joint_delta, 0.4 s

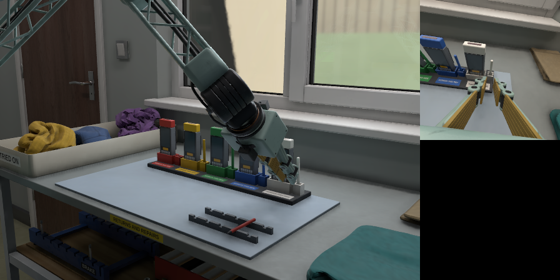R joints 71 49 87 68 49 -121, 565 -829 97, 74 0 -67, 0 -100 0, 21. Torso joints 19. Base. Camera -415 -1410 439, 74 64 -22, 65 -76 0

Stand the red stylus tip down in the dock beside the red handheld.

R466477445167470801500 B500500500
